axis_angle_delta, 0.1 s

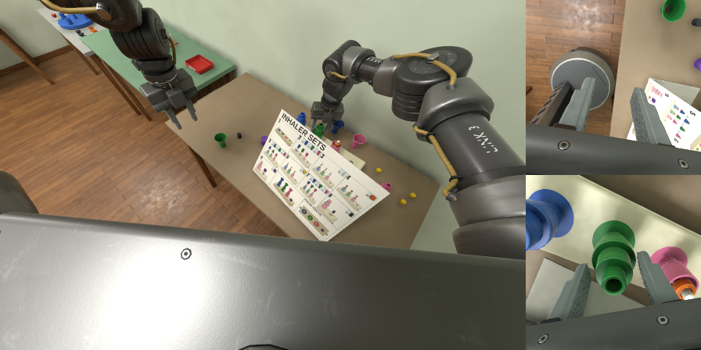R 663 -187 973, 0 0 -100, 0 -100 0, 51. L 471 261 1171, 0 0 -100, 71 -71 0, 40. Camera 115 6 1540, 47 4 -88, 9 -100 0

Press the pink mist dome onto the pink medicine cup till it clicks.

right position: -0.2 -0.3 3.4; rotation: -0.37 -0.90 -0.25 0.1
left position: 0.0 0.0 0.0; rotation: -0.06 -0.15 0.99 0.1
